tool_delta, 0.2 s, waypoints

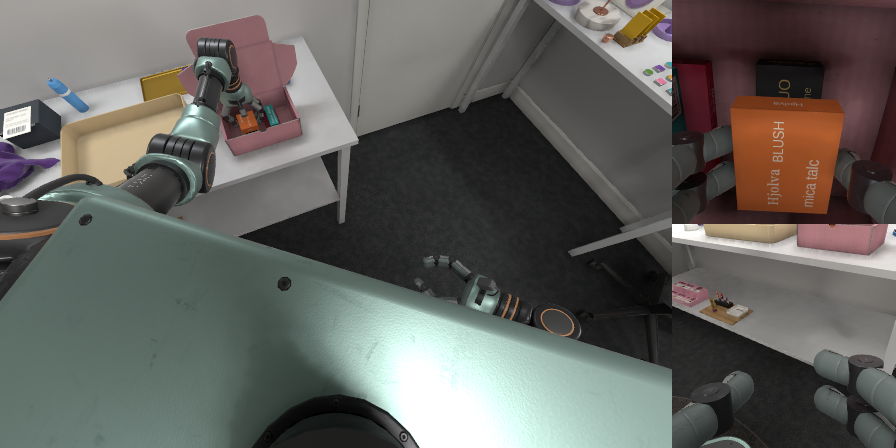R 208 584 116, -79 35 50, 53 0 85, 35, tips 0 -26 146, 12 25 147, -12 25 147. L -292 630 626, -5 99 14, -93 0 -37, 51, tips 0 35 145, 12 -34 147, -12 -33 147. Base. Head 17 68. Camera 680, 0 93 38, 100 0 0

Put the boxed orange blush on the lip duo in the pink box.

R500500501500500499501t500500500i500500500m500500500 L502500509500499500486t500499499i500502500m500503499 B500499500
